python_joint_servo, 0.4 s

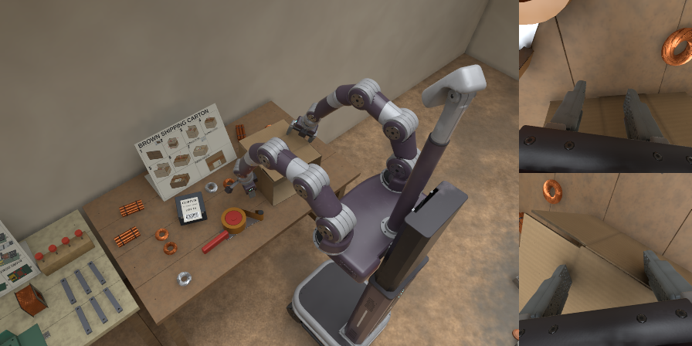R joints -6 24 37 84 -13 14 -100, 543 -150 185, 37 -2 -93, -82 -48 -32, 94. L joints 4 48 27 76 29 27 -137, 527 170 77, 11 -22 -97, 95 -27 17, 50. Torso joints 776. Base. Camera -274 808 1494, 47 -41 -78, -67 -75 -1
right.servo_j([-0.105, 0.412, 0.639, 1.472, -0.230, 0.249, -1.749])
right.gripper.move(0.094)
left.servo_j([0.065, 0.840, 0.469, 1.319, 0.514, 0.471, -2.387])
left.gripper.move(0.050)
torso.move(0.776)
base.move(0.000, 0.000, 0.000)

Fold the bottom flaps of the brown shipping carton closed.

right.servo_j([-0.107, 0.451, 0.639, 1.441, -0.255, 0.287, -1.722])
left.servo_j([-0.006, 0.587, 0.532, 1.683, -0.094, -0.038, -1.881])
torso.move(0.775)
